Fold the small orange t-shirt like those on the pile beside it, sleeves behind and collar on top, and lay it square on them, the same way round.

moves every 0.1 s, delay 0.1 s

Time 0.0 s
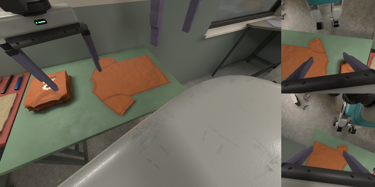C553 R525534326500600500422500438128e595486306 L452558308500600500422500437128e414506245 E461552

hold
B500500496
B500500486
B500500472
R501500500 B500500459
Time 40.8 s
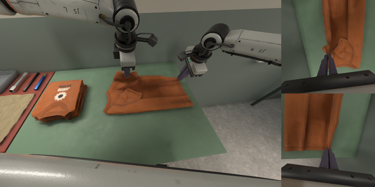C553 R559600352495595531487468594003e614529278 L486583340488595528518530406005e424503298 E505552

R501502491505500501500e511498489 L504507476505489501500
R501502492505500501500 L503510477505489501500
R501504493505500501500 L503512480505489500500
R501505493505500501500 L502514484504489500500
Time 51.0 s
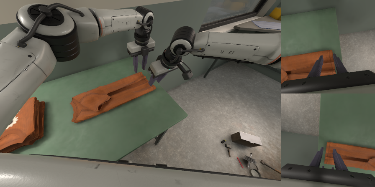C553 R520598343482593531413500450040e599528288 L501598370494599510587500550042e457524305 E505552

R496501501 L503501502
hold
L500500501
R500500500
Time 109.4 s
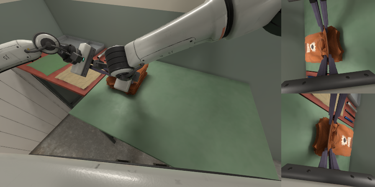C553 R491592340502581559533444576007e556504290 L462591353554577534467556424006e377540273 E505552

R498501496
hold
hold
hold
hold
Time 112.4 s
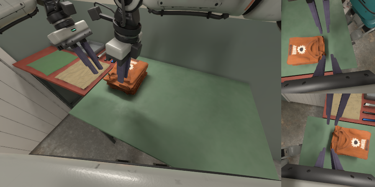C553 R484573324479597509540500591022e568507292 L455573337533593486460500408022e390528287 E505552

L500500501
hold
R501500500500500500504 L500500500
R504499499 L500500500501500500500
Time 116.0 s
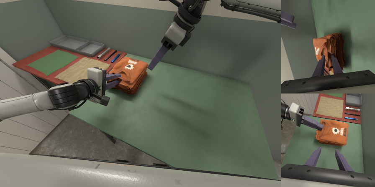C553 R516567341461591517540500592060e601514284 L474590343535550579480587455025e378560267 E505552

L502500504
L503500507
L504500509
L505500509
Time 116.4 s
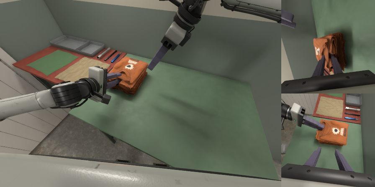C553 R516567341461591517540500592060e601514284 L475590345535550579480587454025e379560268 E505552

L504500509
L503500508
L502500505
hold
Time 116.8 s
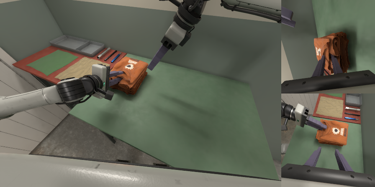C553 R516567341461591517540500592060e601514284 L476590349535550579480587455025e381562271 E505552

L500500500
L500500500500500500497
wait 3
L500500500500500500497
hold
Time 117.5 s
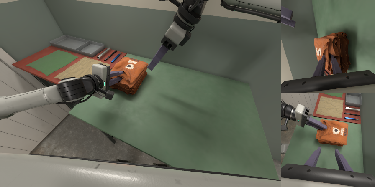C553 R516567341461591517540500592060e601514284 L476590349535550579480587455022e382562271 E505552

L500500500500500500497
L500502499
L499503499500500500497
L499503498
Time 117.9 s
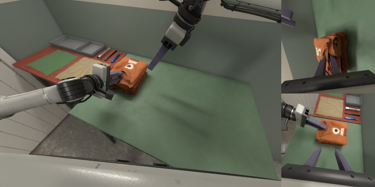C553 R516567341461591517540500592060e601514284 L476591349535550579480587455016e382562271 E505552

L499502498500500500497
L499503499
L499503499500500500497e502506497
L500503498e502512495
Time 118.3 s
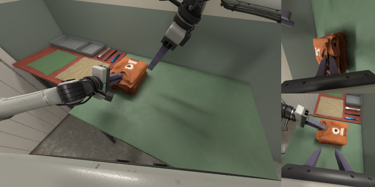C553 R516567341461591517540500592060e601514284 L476592348535550579480587455010e381562270 E505552

L500502498500500500497e504513495
Le502508496
hold
R500500500
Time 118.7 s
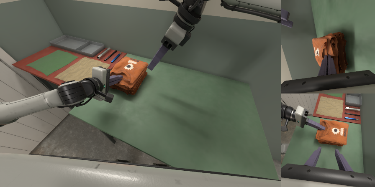C553 R516567341461591517540500592060e601514284 L476593348535550579480587454002e382567268 E505552

hold
L500500500500500500507
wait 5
L500498500
L500496499
L499494497
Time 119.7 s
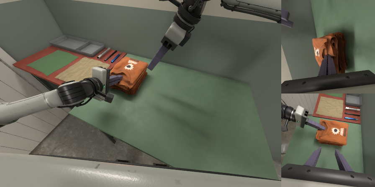C553 R516567341461591517540500592060e601514284 L476593348535550579480587455002e382567268 E505552

L498494496
L497495496
L497496495
hold
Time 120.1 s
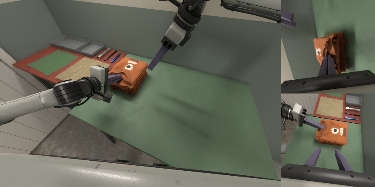C553 R516567341461591517540500592060e601514284 L475590346535550579480587455002e381565268 E505552

hold
hold
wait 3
L500501498
L499503497
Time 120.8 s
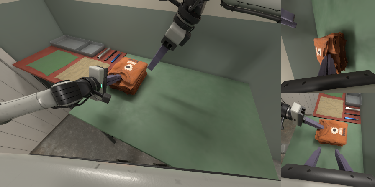C553 R516567341461591517540500592060e601514284 L475590345535550579480587455002e380565267 E505552

L498504497
L499504498
hold
hold
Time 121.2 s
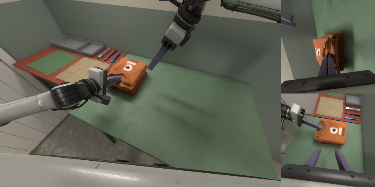C553 R516567341461591517540500592060e601514284 L474591344535550579480587455002e380565266 E505552

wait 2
L500501500500500500510
L500501500500500500520
L500499501
L501496502
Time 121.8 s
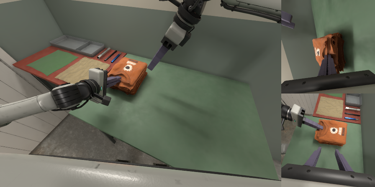C553 R516567341461591517540500592060e601514284 L474592344535550579480587455010e380565266 E505552

L501496502
L501496502
L499496499
L498496495
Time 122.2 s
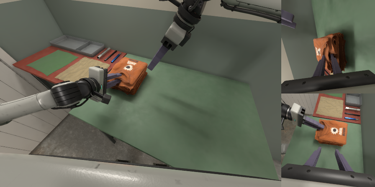C553 R516567341461591517540500592060e601514284 L475590345535550579480587454022e380565267 E505552

L497496493
L496495492
L496493492497500501500
L497492492494500503500
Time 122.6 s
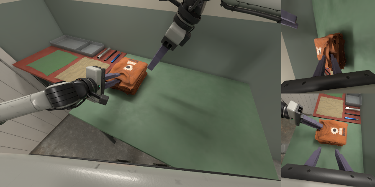C553 R516567341461591517540500592060e601514284 L473588342535550579480587455022e379563266 E505552

L497490494492500504500
L498489495491500504506
L499490497492500503500
L500491500493501501511
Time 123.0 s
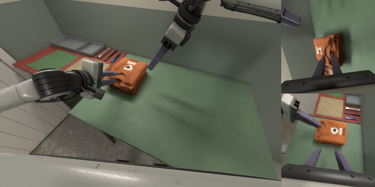C553 R516567341461591517540500592060e601514284 L472584339532560573476580445022e379559270 E505552

L498491501492501501500
L496490502491501501506
L493488503491501501500
L490487504490502501506
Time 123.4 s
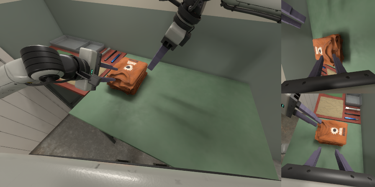C553 R516567341461591517540500592060e601514284 L471580339532569565474572436039e381555274 E505552

L488486505489502501500
L487485506488502501506
L485485507488502501500
L483485507487502501506
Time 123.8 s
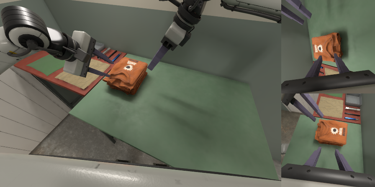C553 R516567341461591517540500592060e601514284 L466573342533580551470560426051e382550277 E505552

L483486507487501501500
L483487508488501501505
L483487508488502502500
L483488507488502502506
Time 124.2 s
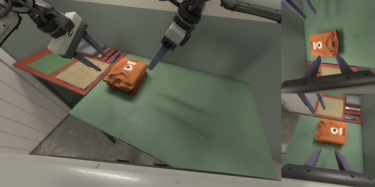C553 R516567341461591517540500592060e601514284 L458567345533588534468544416062e385545282 E505552

L484490507489502501500
L484491506490501501506e509485510
L486494505490501501500e507482508
L487496505491501501506e506484507
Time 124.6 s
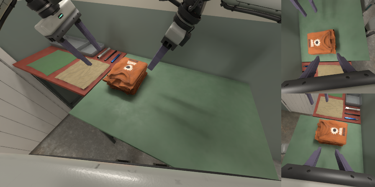C553 R516567341461591517540500592060e601514284 L451562348532593516464528411074e390540288 E505552

Re500499500 L489498505493501501500e506487506
L491499505495501501500e506489505
L494500503497500501500
hold
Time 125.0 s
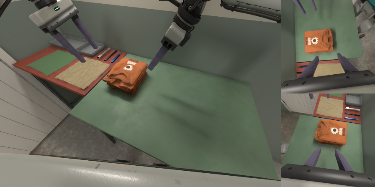C553 R516567341461591517540500592060e601514284 L446561350531595504462516409080e393534290 E505552

hold
R502497493500500499508 L497498498500500501505
R505493487499500498520 L493496495500500502514e495495495
R507490482499500497500 L491493492500500503500e492488492
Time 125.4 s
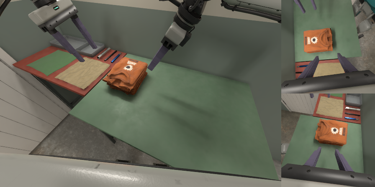C553 R516567340462591517540500592060e601514283 L445560350530595503462515409080e393533290 E505552

R508488479498500496534 L489492491500500503524e492487492
R509487476498500496500 L488491490500500503500e491487490
R510487474498500496514 L486492490499500504515e492487490
R510486474498500495500 L487490490499500504500e493485490
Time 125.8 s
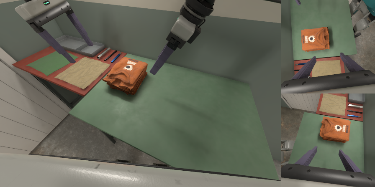C553 R519561331466593515540500592094e604509280 L440557346526597503462514409104e390528286 E505552

R510486474497500495512 L487490490500500504508e493486490
R509487476497500496500 L487491490500500503500e493489490
R508488478498500497508 L488492491499500503506e495490492
R507490481499500497500 L491494492499500503500e497491494
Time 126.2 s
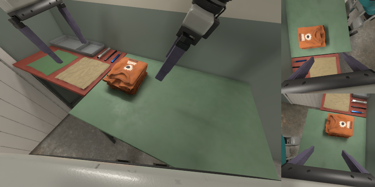C553 R524555320473595512540500591120e607505275 L434553341521598503461511409122e387522282 E505552

R506492485498500497500 L493495494e498493496
R504496492 L495497497500500501500e499496498
hold
R500500500
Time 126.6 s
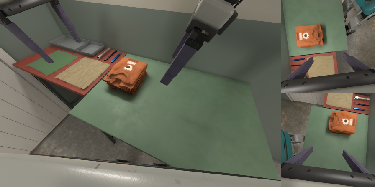C553 R526552313476597511541500591128e608502273 L431551339518598502461509408128e385519280 E505552

hold
hold
hold
hold
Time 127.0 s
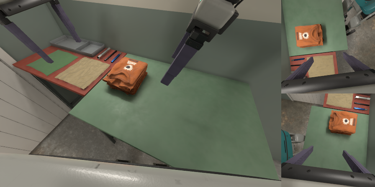C553 R526552313476597510541500591128e608502273 L431551339517598502461509408128e385519280 E505552

hold
hold
hold
hold
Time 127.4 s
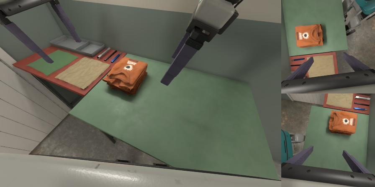C553 R526552313476597510541500591128e608502273 L431551339517598502461509408128e385519280 E505552

done
